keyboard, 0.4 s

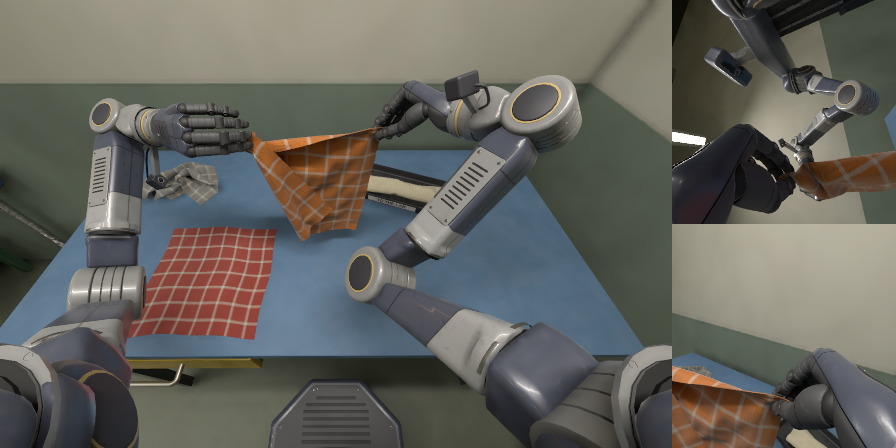R 83 264 421, -61 76 21, -14 -37 92, 0, tips 15 42 125, 22 52 126, 4 49 126, -12 47 122, -27 49 109. L -157 257 378, 95 17 27, -32 42 85, 0, tips 16 -41 123, 20 -56 125, 4 -54 125, -12 -50 122, -28 -51 109. Base. Head 0 52. Camera 1462, 0 79 61, 100 0 0

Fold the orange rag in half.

R> a1 f1 w2 L> a1 f1 w2 B -7 -4 0.0
